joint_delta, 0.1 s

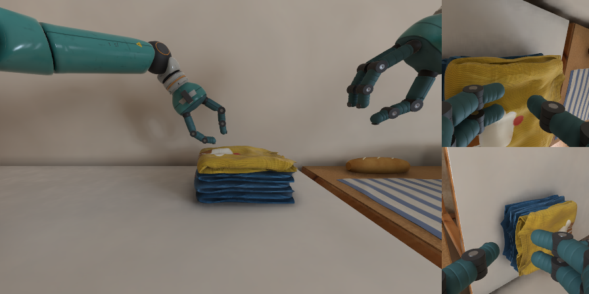R joints 102 99 -70 106 131 -64 -65, 499 -254 991, 14 59 -80, -7 81 58, 30, tips 0 -24 145, 12 23 146, -12 23 146. L joints 103 41 -56 58 -75 73 -48, 666 12 929, 8 -61 -79, 7 -79 61, 21, tips 0 20 145, 12 -18 146, -12 -18 147. Torso joints 393. Base. Head 0 10. Camera 190 0 976, 99 0 -17, 0 -100 0

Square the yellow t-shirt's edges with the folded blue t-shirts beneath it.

R500500500500500500500501t500500500i500500500m500500500 L524510485531474500536549t500528500i500472500m500472500 E500500
